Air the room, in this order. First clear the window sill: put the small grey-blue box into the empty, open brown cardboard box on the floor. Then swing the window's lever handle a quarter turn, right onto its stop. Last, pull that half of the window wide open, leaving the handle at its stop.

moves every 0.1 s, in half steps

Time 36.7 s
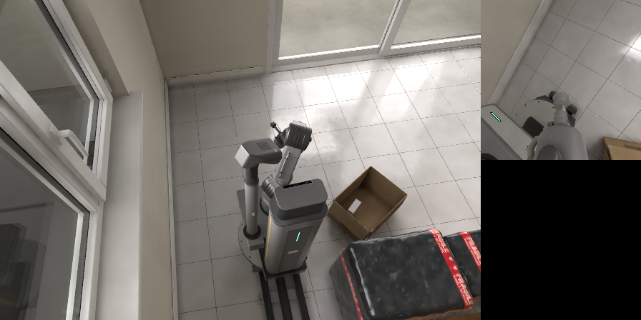C557 R527886520450584520557516580040e548777455

R462484513
R487494505
hold
hold
hold
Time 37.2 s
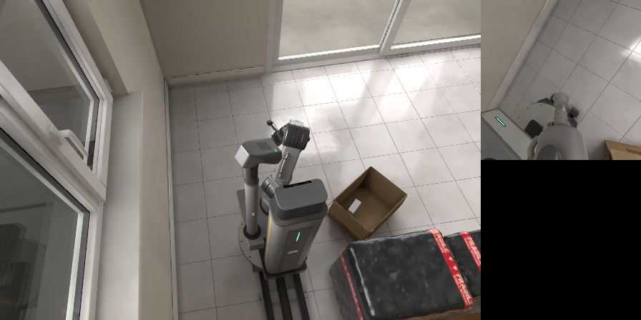C557 R523885521449584520557516581040e546777455

R502498500
R502492500e498490500
R500484500e500482502
R500476500e502474501
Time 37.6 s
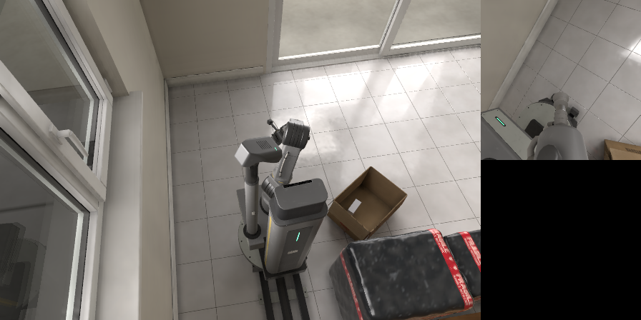C557 R523882521449583520557516581040e545775455

R500468500e502468501
R500462500e500462500
R500456500e495458497
R500448500e490456492
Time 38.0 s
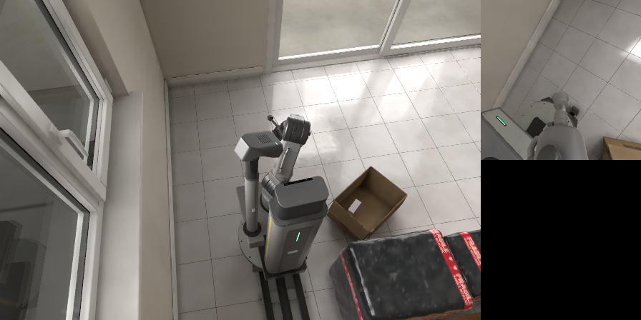C557 R523873521449583520557516581040e545767455

R500452500e492456494
R500460500e500460500
R500462500e502460501
R500460500e502460501
